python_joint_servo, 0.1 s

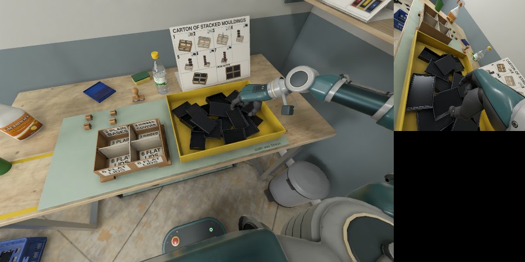R joints 84 88 -94 110 114 -42 -49, 469 -302 120, 16 5 -99, 56 82 13, 38, tips 15 10 124, 15 83 125, 6 44 74, -10 40 66, -22 39 60. Torso joints 644. Base. Camera 121 -24 574, 55 -14 -82, -26 -97 0
arm.servo_j([1.459, 1.533, -1.646, 1.922, 1.982, -0.730, -0.856])
arm.gripper.move(0.038)
arm.move_thumb(0.015, 0.010, 0.124)
arm.move_index(0.015, 0.083, 0.125)
arm.move_middle(0.006, 0.044, 0.074)
arm.move_ring(-0.010, 0.040, 0.066)
arm.move_little(-0.022, 0.039, 0.060)
torso.move(0.644)
base.move(0.000, 0.000, 0.000)

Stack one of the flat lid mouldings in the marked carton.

arm.servo_j([1.456, 1.498, -1.638, 1.892, 1.761, -0.658, -0.405])
arm.move_index(0.015, 0.084, 0.125)
arm.move_ring(-0.010, 0.040, 0.067)
arm.move_little(-0.021, 0.039, 0.060)
